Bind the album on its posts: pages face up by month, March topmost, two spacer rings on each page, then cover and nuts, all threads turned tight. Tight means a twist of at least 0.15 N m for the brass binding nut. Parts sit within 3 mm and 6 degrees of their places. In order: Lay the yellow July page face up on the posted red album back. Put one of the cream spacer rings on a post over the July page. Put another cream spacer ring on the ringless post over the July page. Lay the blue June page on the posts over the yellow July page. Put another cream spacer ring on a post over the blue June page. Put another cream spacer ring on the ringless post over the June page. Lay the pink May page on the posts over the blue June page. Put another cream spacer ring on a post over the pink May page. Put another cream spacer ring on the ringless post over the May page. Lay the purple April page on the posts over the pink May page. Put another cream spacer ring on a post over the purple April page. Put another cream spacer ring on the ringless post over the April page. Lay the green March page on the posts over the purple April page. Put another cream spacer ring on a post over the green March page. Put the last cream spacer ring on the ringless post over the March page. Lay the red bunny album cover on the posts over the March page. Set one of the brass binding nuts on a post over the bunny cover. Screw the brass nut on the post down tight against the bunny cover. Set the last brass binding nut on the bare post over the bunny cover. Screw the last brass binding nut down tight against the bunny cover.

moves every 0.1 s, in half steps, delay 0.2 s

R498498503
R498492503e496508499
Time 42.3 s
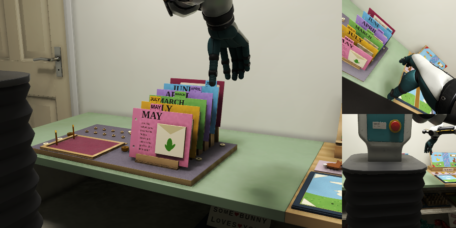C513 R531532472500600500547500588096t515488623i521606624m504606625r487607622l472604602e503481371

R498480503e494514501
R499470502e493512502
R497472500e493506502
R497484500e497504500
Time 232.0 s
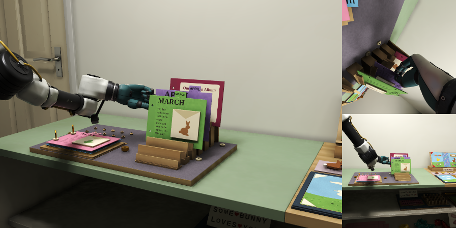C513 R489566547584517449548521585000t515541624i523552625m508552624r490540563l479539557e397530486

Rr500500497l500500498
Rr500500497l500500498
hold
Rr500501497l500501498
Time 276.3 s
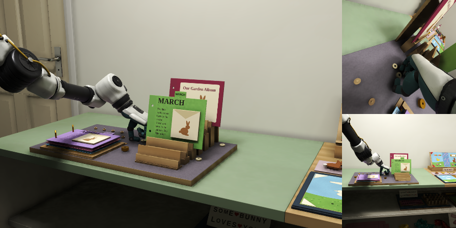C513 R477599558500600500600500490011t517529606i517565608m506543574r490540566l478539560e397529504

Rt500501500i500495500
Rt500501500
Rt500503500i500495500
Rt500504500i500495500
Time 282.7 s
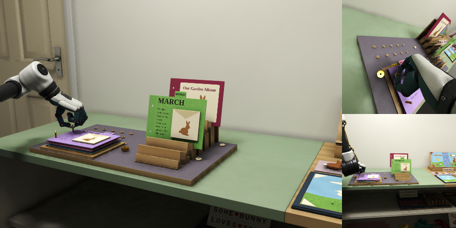C513 R415588566498599512598500522004t517532607i518559607m506543568r490541561l478540555e366544479

R498516503
R498510503
hold
hold
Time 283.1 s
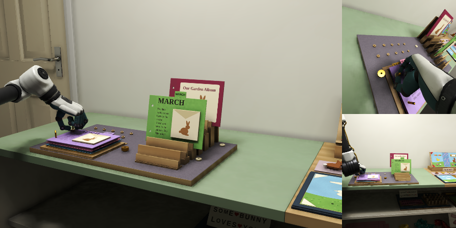C513 R415591566497599513598500522004t517532607i518559607m506543568r490541561l478540555e365544479

Rt500501499i500498500
Ri500499500
Rt500499500i500501500
Rt500496500i500503499
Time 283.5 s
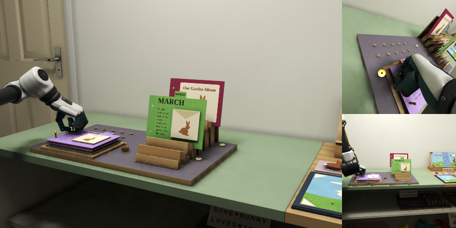C513 R415591567497599513598500522004t517532607i518559608m506543568r490541561l478540555e365544479

Rt500494500i500505499
Rt500493501i499508500m500500503r500500502l500500502
Rt500496500m500500504r500499503
Rm500500505r500500504
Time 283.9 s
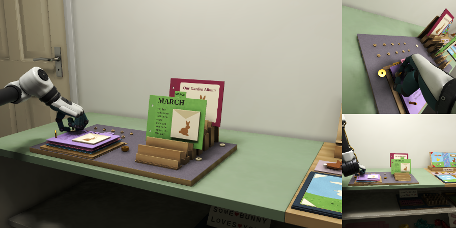C513 R415591567497599513598500522010t517528607i518563607m506543568r490541561l478540555e365544479

R498496499r500500502l500500502
R498482499m500500502r500500502
R499468502
R499458502
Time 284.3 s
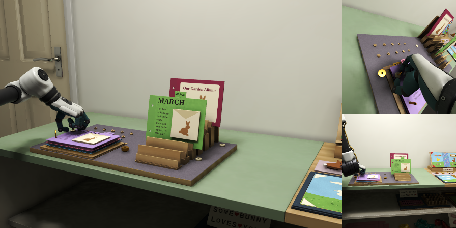C513 R415591566497599513598500522016t517525607i517568608m506543573r490540565l478540558e365544478

R499458502l501499501
R497472500
R499486502
hold
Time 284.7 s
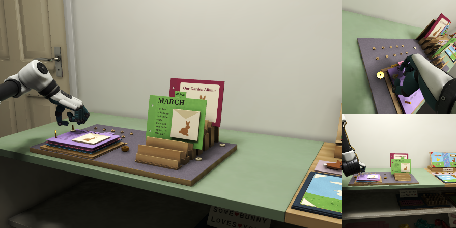C513 R415584566497599513598500522016t517525607i517568608m506543574r490540566l478540559e367544478

hold
R514496501498494499500
R534494501497486498500
R570490498492474497500
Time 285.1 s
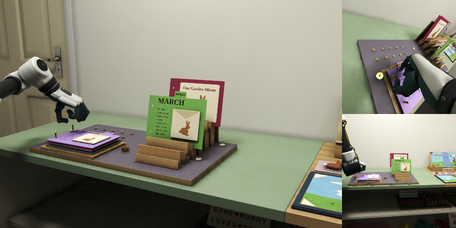C513 R415583567497599513598500522016t517525607i517568608m506543574r490540566l479539559e368544478

R595490497491468496500
R616496496491468496500
R620506494492472497500
R623512494492478497500
